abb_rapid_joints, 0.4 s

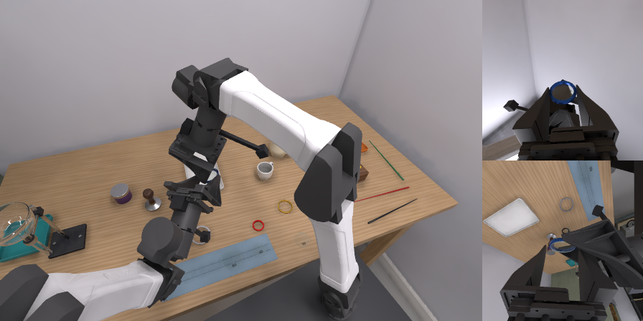R joints 22 23 59 81 76 -25, 412 -132 294, 17 34 -93, -77 63 9, 60. L joints 55 26 125 -77 106 9, 406 -127 275, 75 -61 26, 66 72 -22, 49. Camera 26 -35 747, 62 -30 -73, -43 -90 0
T_ROB_R: MoveAbsJ [22.0,22.8,58.7,81.3,75.6,-25.2], vmax, fine, tool0;
T_ROB_R: g_MoveTo 60.0;
T_ROB_L: MoveAbsJ [55.1,25.7,125.3,-76.5,105.7,9.1], vmax, fine, tool0;
T_ROB_L: g_MoveTo 49.4;

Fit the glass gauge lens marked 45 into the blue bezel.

T_ROB_R: g_MoveTo 59.6;
T_ROB_L: MoveAbsJ [55.1,25.7,125.3,-77.3,105.7,9.1], vmax, fine, tool0;
T_ROB_L: g_MoveTo 48.0;
